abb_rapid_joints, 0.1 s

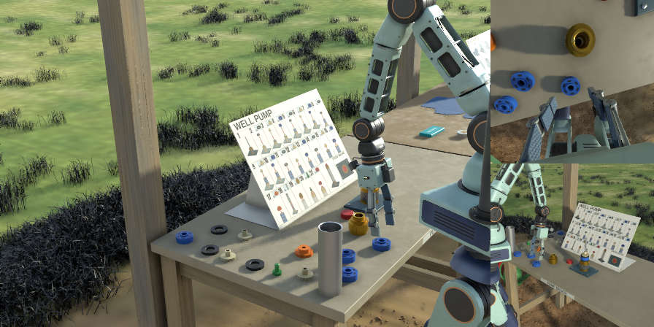R joints -23 33 -2 135 4 24 -3, 293 98 875, -18 -6 -98, 34 -94 0, 74. Torso joints 423. Base. Camera -872 1195 1656, 81 -46 -35, -51 -86 -4
MoveAbsJ [-22.6,32.5,-2.5,134.6,3.8,23.8,-3.3], vmax, fine, tool0;
g_MoveTo 74.4;
Set_torso [423.4];
Set_base [0.0,0.0,0.0];

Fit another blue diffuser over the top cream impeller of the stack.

MoveAbsJ [-22.5,33.8,-2.3,134.3,3.9,22.8,-3.4], vmax, fine, tool0;
Set_base [0.0,-0.1,0.0];
